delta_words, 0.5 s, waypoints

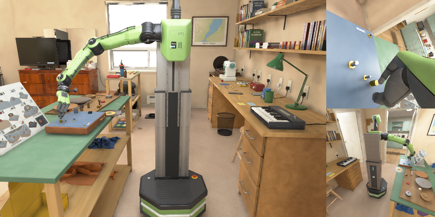R -582 389 1228, -33 91 -24, 59 0 -81, 11, tips 15 28 124, 15 65 125, 6 43 74, -10 40 66. Base. Camera 475, 0 27 96, 100 0 0

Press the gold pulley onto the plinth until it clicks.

R right 2 down 9 away 3 tipaway 1 cw 8 tipright 1t500500500i500501500m500500500r500500500 B500500500
